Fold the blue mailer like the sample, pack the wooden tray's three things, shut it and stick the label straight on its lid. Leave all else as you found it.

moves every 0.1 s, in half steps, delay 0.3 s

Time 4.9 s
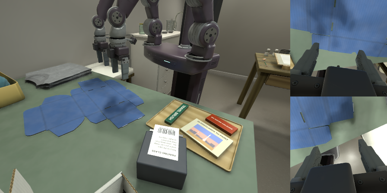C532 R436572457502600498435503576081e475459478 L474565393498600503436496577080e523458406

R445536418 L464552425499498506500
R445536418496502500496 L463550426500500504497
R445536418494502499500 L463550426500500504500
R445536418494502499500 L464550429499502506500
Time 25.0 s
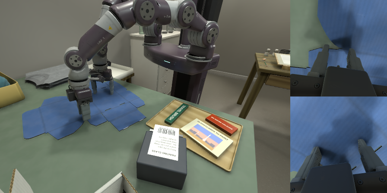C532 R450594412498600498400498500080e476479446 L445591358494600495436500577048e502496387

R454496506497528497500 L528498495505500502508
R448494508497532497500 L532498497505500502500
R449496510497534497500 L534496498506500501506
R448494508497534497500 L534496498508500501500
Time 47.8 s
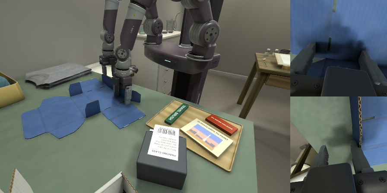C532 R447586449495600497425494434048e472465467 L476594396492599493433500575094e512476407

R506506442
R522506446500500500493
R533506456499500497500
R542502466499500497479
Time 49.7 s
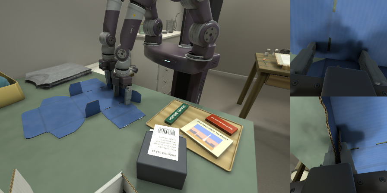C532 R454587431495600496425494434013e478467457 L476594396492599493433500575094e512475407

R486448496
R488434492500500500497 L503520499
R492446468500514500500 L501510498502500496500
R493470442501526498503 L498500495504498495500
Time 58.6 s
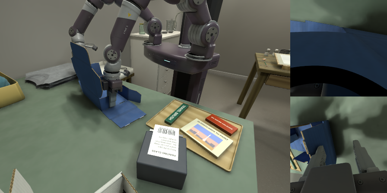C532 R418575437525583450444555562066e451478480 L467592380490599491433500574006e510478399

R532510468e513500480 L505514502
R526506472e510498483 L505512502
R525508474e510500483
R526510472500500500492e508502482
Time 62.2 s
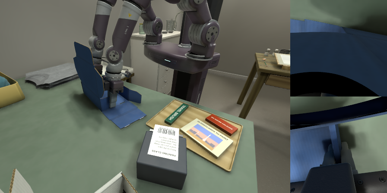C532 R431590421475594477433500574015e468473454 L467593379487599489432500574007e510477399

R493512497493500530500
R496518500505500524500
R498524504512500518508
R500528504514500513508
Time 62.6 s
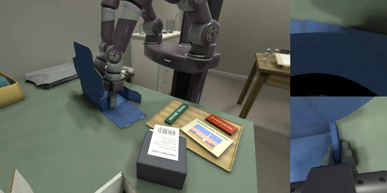C532 R429590419459584465432497574015e468475454 L467593379487599489432500573007e510477399

R500534504515502511508
R500536504512502512508
R500538504510504511508
R500538504508504510508
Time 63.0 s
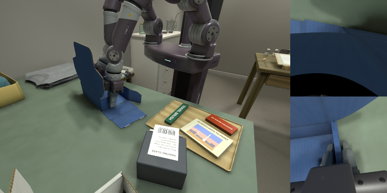C532 R428591420451581468432487572020e469477451 L468593379487599489432500573007e510477399

R501536503505504509508
R500528500498504504508
R503520499492504499500
R503510499488504497500
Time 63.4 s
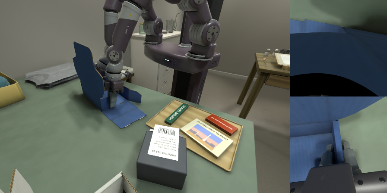C532 R428592420449581472432482571023e470478449 L468593379487599489432499573007e510478399

R503502499486502496500
R500502500490500498500
R500502500
hold
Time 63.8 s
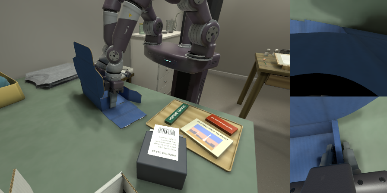C532 R429592420453583469433489573022e470477451 L468593379487599489432500574007e510477399

hold
hold
hold
hold
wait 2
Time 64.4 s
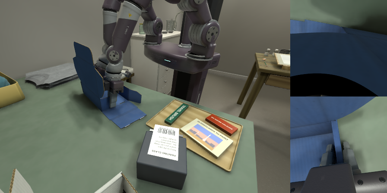C532 R429592419454583467433492574022e469477452 L468593379487599489432500574007e510477399

hold
hold
hold
hold
hold
hold
R498504504498500504500
hold
hold
hold
hold
hold
hold
hold
hold
R499504502
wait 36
R501510503501500507508
R503516503507502510500
R503522503508502510500
R503526503508502512500
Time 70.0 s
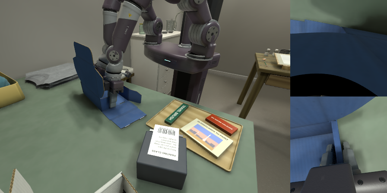C532 R429591419454582467433492574021e469477452 L468593379487599489432500574007e510477399

R504530502508502512500
R504532502506504511500
R504532502504504511500
hold
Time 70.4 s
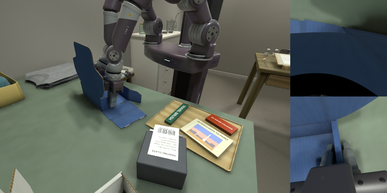C532 R428592420451582471433485573021e470478450 L467593379487599489432500573007e510477399

hold
R504534502
R504538502
R504540502
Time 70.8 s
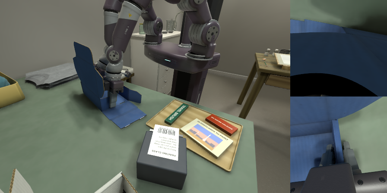C532 R428592420450582472433483572022e470478449 L467593379487599489432500573007e510478399

R504542502
hold
R499502497500500500500 L499502497500500500500
hold
R495502496
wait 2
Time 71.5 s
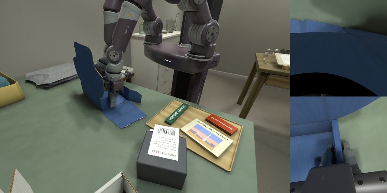C532 R429592420452584473433485572022e470477450 L467593379487599489432500573007e510477399

R496500500492500514500
R495496498487502520500
R495500498486500522500
R495506498487500520500
R496514500493500516500 L499502502
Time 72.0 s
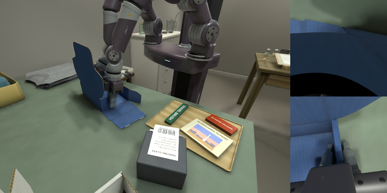C532 R428592419451582471432485572022e470477450 L467593379488599489432500573006e510477399

R497524503496500514500
R497530503499502513500
R497536503501502513500
hold
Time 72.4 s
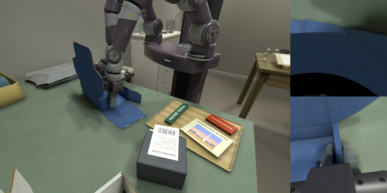C532 R427590419445576466433484573021e470479450 L467593379488599489432500573006e510477399

hold
R499528506498504505504
R501522507496506500500
R503514508497504497500
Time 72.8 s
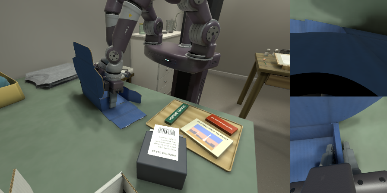C532 R427590419444575466433482572022e470479449 L467593379487599489432499573006e510478398

R505508509497502497504
R505504509499500497500
R503502508503500499504
hold
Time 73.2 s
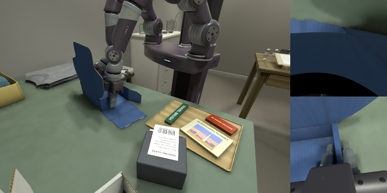C532 R428590419447577466434486574019e470478451 L467593379488599489432500573006e510477399

R500502504503500503504
R500504504
R500506504506500507500
R498514504507500508500
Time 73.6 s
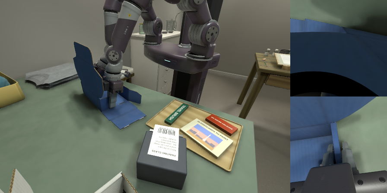C532 R428590420449579466434489574017e470477451 L467593379488599489432500573006e510477399

R498520505507500508500
R498528505507500508500
R498536505
R498536505506502507504
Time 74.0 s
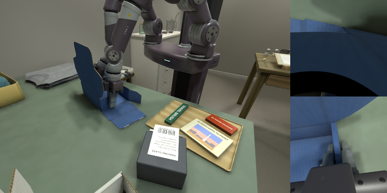C532 R428590420448579467433488574017e470478451 L467593379488599489432500573006e510477399

hold
hold
hold
hold
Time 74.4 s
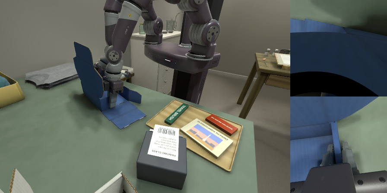C532 R428591420448579467433487573018e470478450 L467593379487599489432500573006e510478399

hold
hold
hold
R496534505508502512507
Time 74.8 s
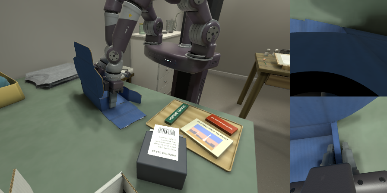C532 R428591420448579467433487573018e470478450 L467593379487599489432500573006e510478399

R493536506510502517500
R493536506510502517507
R496534505505504513507
R498530505500506504507
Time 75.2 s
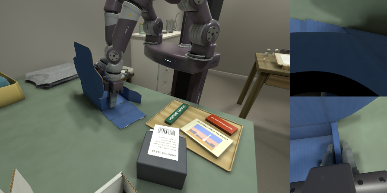C532 R428591420447579467433485573019e470478450 L467593379487599489432500573006e510478399

R500522504495508496500
R505516504494506489500
R505508504494502489500
R505506504494500493507
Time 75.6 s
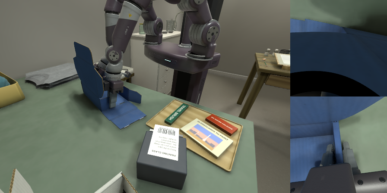C532 R428591420446578468433483572020e470479450 L467593379487599489432500573006e510478399

hold
R501504503499500502507
hold
hold
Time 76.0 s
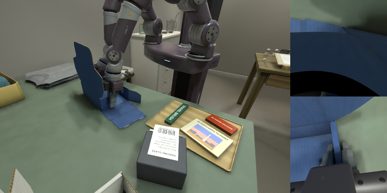C532 R429592420453582467434492574017e470477452 L467593379487599489432500573006e510477399

hold
R503508503496498500490
R504512502493500497500 L499502502500500500518
R504516502494500499493 L499500502
R503520503496500500493 L500496500
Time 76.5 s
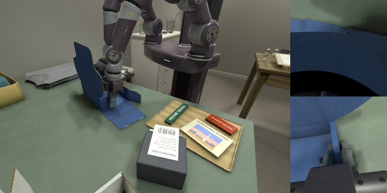C532 R429592420453582467434492575016e470477452 L467593379487599489432500573006e510477399

R503520503497500503493 L500486500
L502474501500502500497
L505458502501502498500
L514446504504502495495
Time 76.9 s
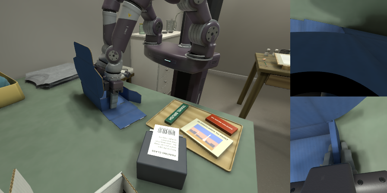C532 R429592419456582462434499575013e468477453 L467592379488599489432500573024e510477399

L526436511505504494500
L537436521504504495494
L554458535506502496500
L570482549505500498497
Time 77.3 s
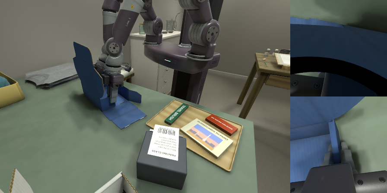C532 R430592419456582462434499575013e468477453 L469583380489599491433500574016e516468400

L579496558505500498500
L579502558505500498500
L569516551505500498500
L552532541505502498500
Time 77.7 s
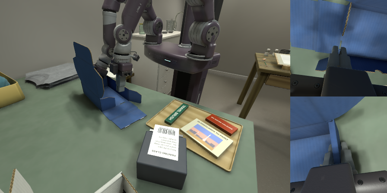C532 R430592419457582462433499575013e468477453 L482575388490599494434498575005e525459405

L528548526
L509556509503500499500
L507546484
L510528458498500499500
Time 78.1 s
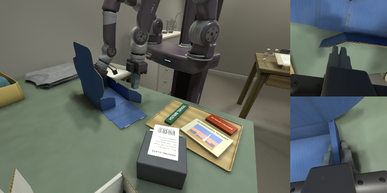C532 R430592419457582462433499575013e468477453 L494578397491599497434496575005e528458408

L500514441
L485510436
L465510441
L446504454
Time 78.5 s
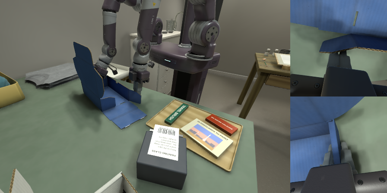C532 R430592419456582462433499575013e468477453 L496587394491600497435496575004e523464404

L435500479499500497500
L429498501500500496500
L437498518502500496500
L450498528503500497500
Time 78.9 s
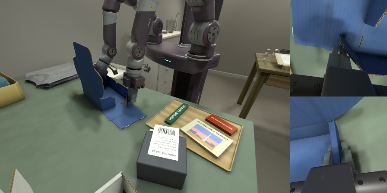C532 R430592419456582462434499575013e468477453 L489588382492600497435497576005e520468397

L466500537502500495500
L475500541503500493500
L487500543502500495500
L495500540502500496500
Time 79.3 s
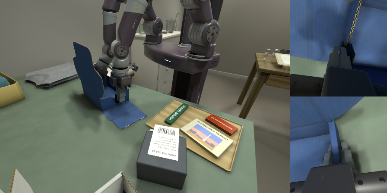C532 R430592419456582462434499575013e468477453 L477588385495600498435498576005e514472399

L505500533
L506500525
L502500514
L500500504
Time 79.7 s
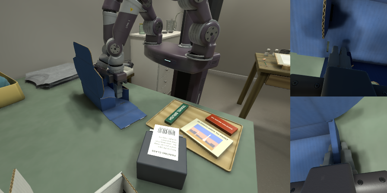C532 R430592419456582462434499575013e468477453 L473588394500600500434500576005e511473405

hold
hold
hold
hold
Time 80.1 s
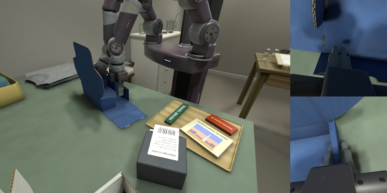C532 R430592419456582462433499575013e468477453 L474588397500600500435500576005e511472406

hold
L498502499
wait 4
R498518504 L497498483499498502500
R498516504 L496498465498498504500
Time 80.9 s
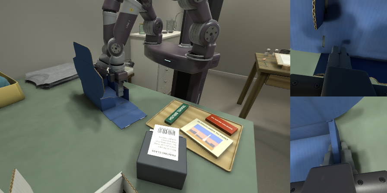C532 R430592419456582462433499575013e468477453 L474589397500600500435500576005e511473406

L504500451499498506500
L517500448497500507500
L529498456497500507500
L534496463498500505500
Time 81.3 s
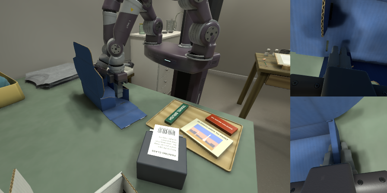C532 R430592419456582462433499575013e468477453 L473588392498600499434499575005e511473404

L527488455502500510500
L516482444507498514500
L516476426513498519500
L524474412518500523500
